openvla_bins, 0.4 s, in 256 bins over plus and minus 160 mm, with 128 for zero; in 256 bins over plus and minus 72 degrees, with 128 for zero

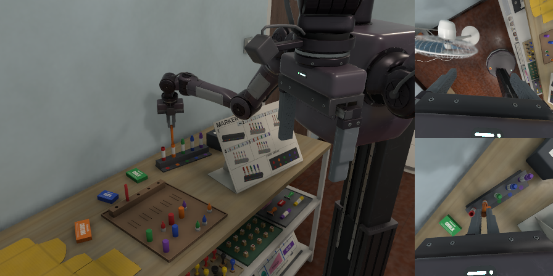R -159 -60 1587, -1 79 62, 99 -7 11, 10. L 138 15 486, 1 90 44, -34 -41 84, 110. Base. Camera 1647, -1 -90 -44

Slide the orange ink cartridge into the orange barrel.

128 158 144 128 128 128 0 128 128 128 128 128 128 255 128 128 128
